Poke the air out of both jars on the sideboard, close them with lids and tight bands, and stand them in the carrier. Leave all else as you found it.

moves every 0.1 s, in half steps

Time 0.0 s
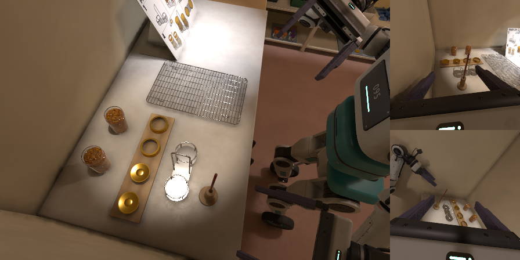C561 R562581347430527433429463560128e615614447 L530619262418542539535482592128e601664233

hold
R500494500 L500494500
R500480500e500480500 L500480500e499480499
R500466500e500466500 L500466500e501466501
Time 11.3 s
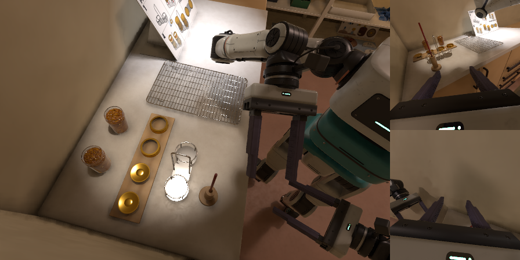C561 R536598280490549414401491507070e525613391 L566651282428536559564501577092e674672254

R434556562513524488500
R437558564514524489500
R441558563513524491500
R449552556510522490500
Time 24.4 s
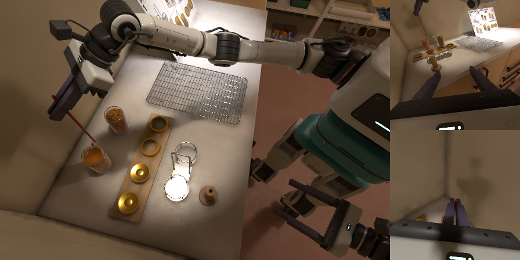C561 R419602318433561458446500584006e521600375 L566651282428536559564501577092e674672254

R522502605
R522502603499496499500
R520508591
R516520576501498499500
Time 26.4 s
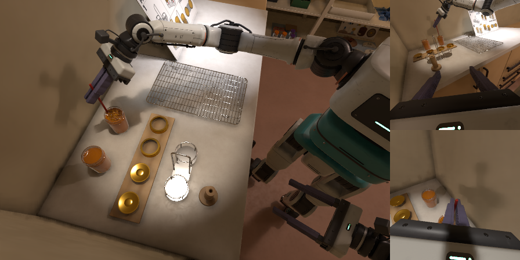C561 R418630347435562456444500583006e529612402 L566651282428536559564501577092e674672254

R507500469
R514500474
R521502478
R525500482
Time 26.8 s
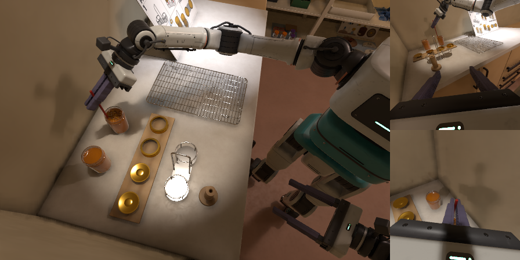C561 R421630341435562456444500583006e529613402 L566651282428536559564501577092e674672254

R529500490
R531500498
R531500507
R528500512
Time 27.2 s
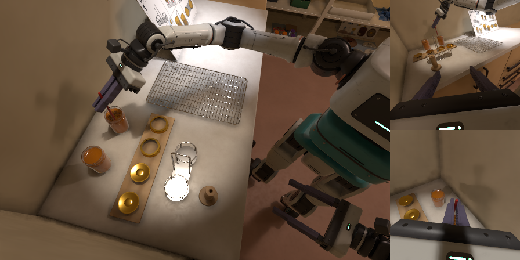C561 R427630341434561456444499583006e532611408 L566651282428536559564501577092e674672254

R523500519
R518500525
R510500529500498497500
R503500530
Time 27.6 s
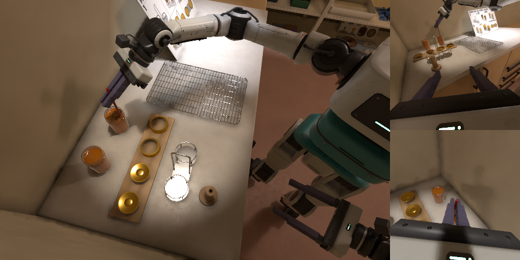C561 R431630345435562455443500582006e536607415 L566651282428536559564501577092e674672254

R493500531
R488500531
R481500523
R475500518
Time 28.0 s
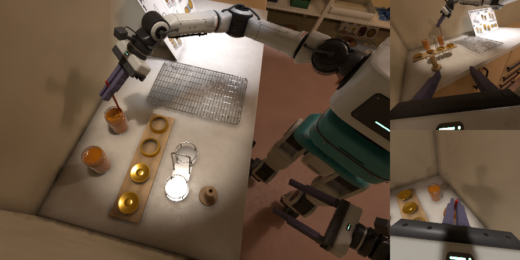C561 R429630352436562455443500582006e537606416 L566651282428536559564501577092e674672254

R471500510
R467500503501502501500
R469500493
R472500488
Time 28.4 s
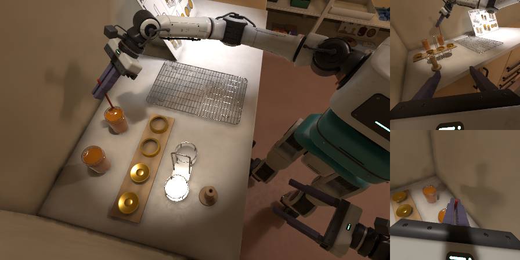C561 R422630352435562456443500582006e533610409 L566651282428536559564501577092e674672254

R477500481
R484500477
R501500475
R516500479499500501500
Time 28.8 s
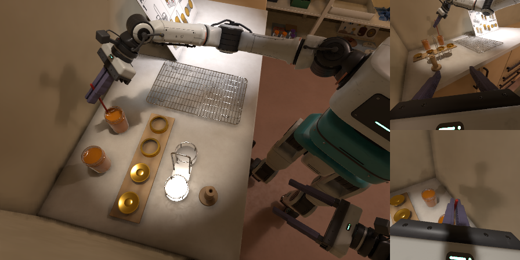C561 R419630347435562456444500583006e530612403 L566651282428536559564501577092e674672254

R516500488
R509498495
hold
hold
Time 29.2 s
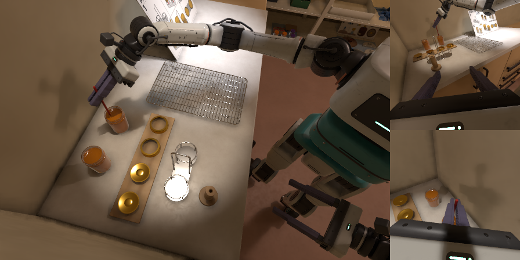C561 R422630346435561455444500583006e531612405 L566651282428536559564501577092e674672254

hold
hold
hold
hold
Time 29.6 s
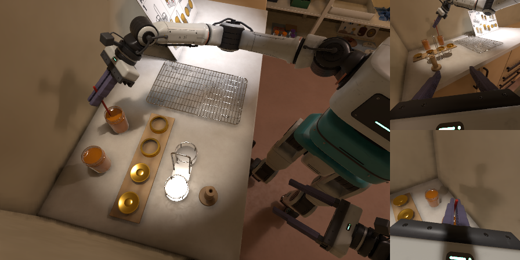C561 R422630346435561455443500582006e531612405 L566651282428536559564501577092e674672254

hold
hold
R500490500
R500478500
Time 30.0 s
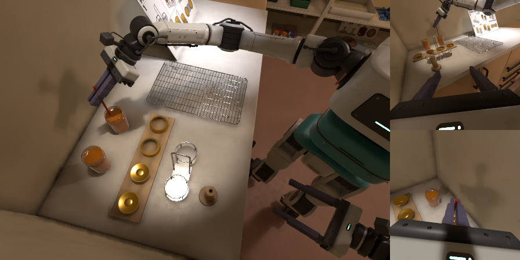C561 R422629346435561455443500582006e531612405 L566651282428536559564501577092e674672254

R500458500
R501442499
R500432500
R500428500
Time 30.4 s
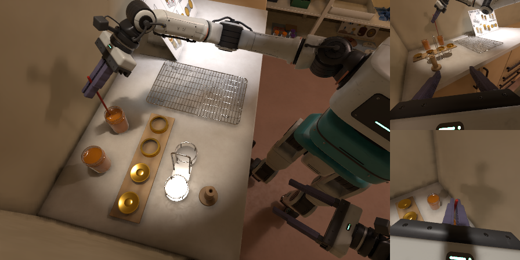C561 R422618346435562455443500582006e528609401 L566651282428536559564501577092e674672254

R503428497
R510434496500498500500
R529450487500494500500
R553466478500490500500
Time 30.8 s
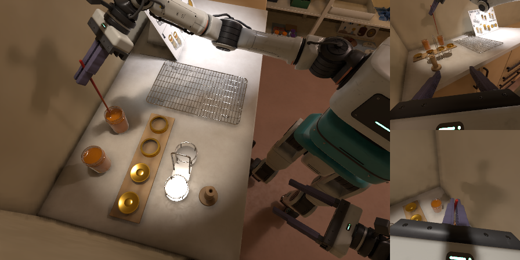C561 R425604344436562454442500581006e526604397 L566651282428536559564501577092e674672254

R576482470500484500500
R593496462500480500500
R600502458500478500500
R603502458500478497500
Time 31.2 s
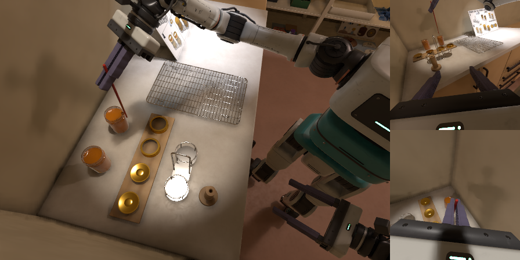C561 R443602337441561447432499573006e532605409 L566651282428536559564501577092e674672254

R603500458500478497500
R602500459499478499500
R602502459499478499500
R603500458499476499500
